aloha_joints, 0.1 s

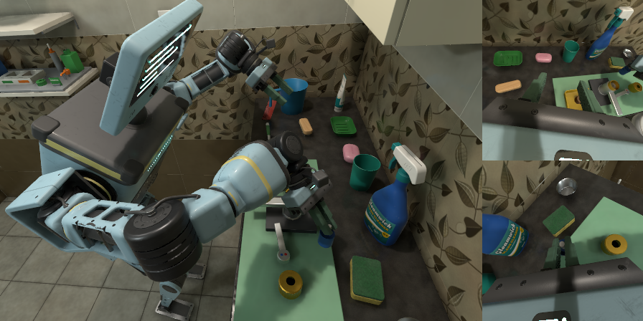R joints 144 19 -105 88 -112 91 100, 656 -144 131, 58 -38 -72, -55 -84 0, 10. L joints 131 56 -60 127 72 -89 -124, 517 222 260, 77 -16 -61, -20 -98 0, 60. Torso joints 332. Base. Camera 572 -519 662, -21 72 -67, 97 22 -7
[2.290, 0.986, -1.045, 2.214, 1.264, -1.559, -2.165, 0.55, 2.507, 0.326, -1.832, 1.529, -1.961, 1.592, 1.753, 0.09, 0.332, 0.000, 0.000, 0.000]

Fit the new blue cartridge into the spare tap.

[2.291, 0.985, -1.044, 2.214, 1.265, -1.560, -2.166, 0.55, 2.559, 0.380, -1.818, 1.578, -1.940, 1.512, 1.622, 0.00, 0.331, 0.000, 0.000, 0.000]
